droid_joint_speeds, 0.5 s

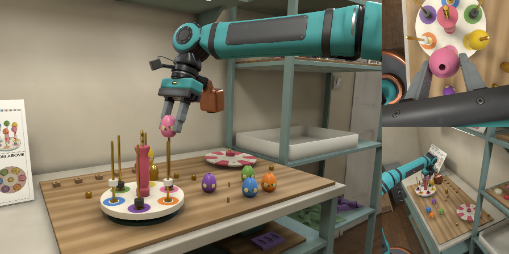R joints -46 -1 91 20 86 102, 428 480 210, -19 29 -94, 84 54 0, 41. Base. Camera -261 583 318, 96 -22 -16, -22 -98 1

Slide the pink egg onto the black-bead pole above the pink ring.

[0.00, 0.00, 0.27, 0.01, -0.26, -0.09, 0.67, 0.000, 0.000, 0.000]
